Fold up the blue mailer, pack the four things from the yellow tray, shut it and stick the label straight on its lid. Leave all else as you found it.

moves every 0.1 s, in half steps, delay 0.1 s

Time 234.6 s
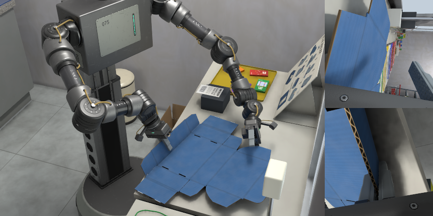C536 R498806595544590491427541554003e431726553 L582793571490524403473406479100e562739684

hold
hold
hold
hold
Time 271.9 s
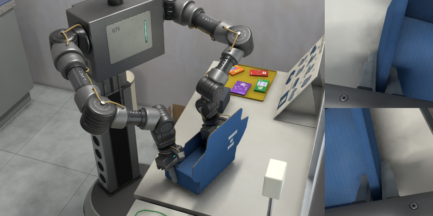C536 R505805550521596482436500424009e443711534 L550804591522596482436500423009e572704637

B500500501
B499500509
B497500525
L501498502 B495500544
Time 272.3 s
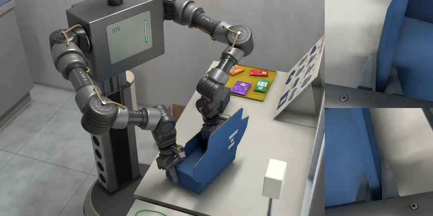C536 R507805550522596483437500423009e444711534 L551804592522596483437501422009e572704638

R503498507 B493500558
L504500505 B492500565
R502500506 B491499567
L498498501 B492500565
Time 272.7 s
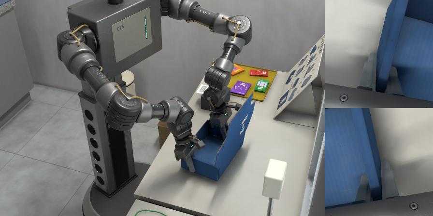C536 R525805566524596486451500413009e463711538 L561804614525596487451500413009e574703660

B493500555
L498498496 B495500541
R499500498 B497500524
L498500494
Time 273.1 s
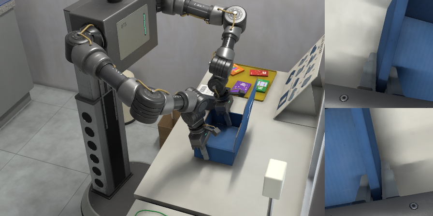C536 R538805582526596490464500407009e483711546 L567804635526596490464500407009e572704684

R497500497 L497500493
R497500497
L498498496
hold
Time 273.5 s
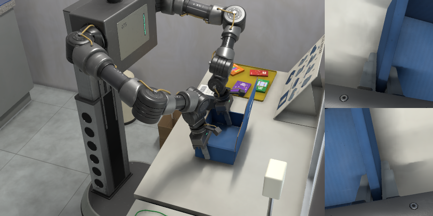C536 R538805581526596490465500406009e484711546 L566804635526596491465501406009e572704687

hold
hold
hold
R509506494500510500500 L526506483500510500500
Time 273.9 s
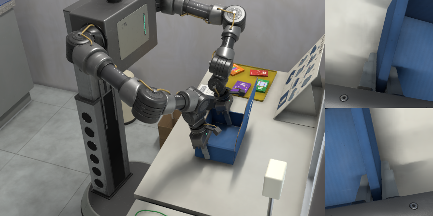C536 R538805582526596490465500406009e484711546 L566804635526596491465500406009e572704686

R516512491500520500500 L552512468500520500500
R521516489500524500500 L564516461500524500500
R521516489500522500500 L562516462500522500514
R512510493500514500500 L538508476499512498500
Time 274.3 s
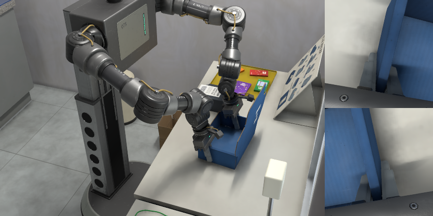C536 R541808580524596487452500412009e486713548 L577807628524596487452501412009e572704686

L515496490496504495500
L514482492486500476500
L523472488475498460485
L517478493481498469500
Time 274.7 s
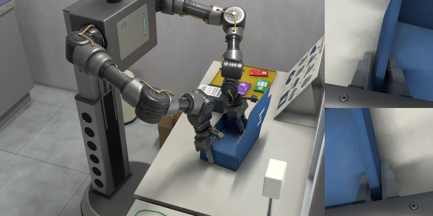C536 R542808579524596486449501414009e487714550 L581805625534592480448501414023e572705686

R500502500498500501500 L508490499492500486500
hold
L501502497
L500512500
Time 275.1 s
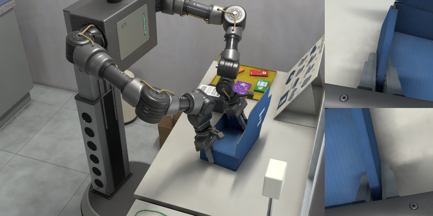C536 R542808579524596486448500414009e487714550 L583803624543587475448500414009e573705688

R500500500500500500514 L500522500e495512493
R500498500 L500530500e494514491
R504494498 L500536500500498500504
R514490492495498493500 L499532503
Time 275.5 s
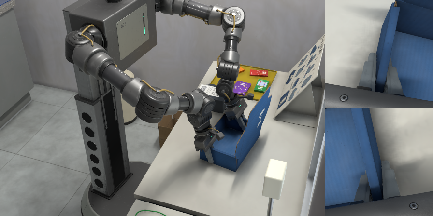C536 R542808579524596486448500415018e487714550 L583806624543586474448500414010e572706688

R528490484491498484500
R535490479490500480500
R535488479488500481500
R534486482488500481500
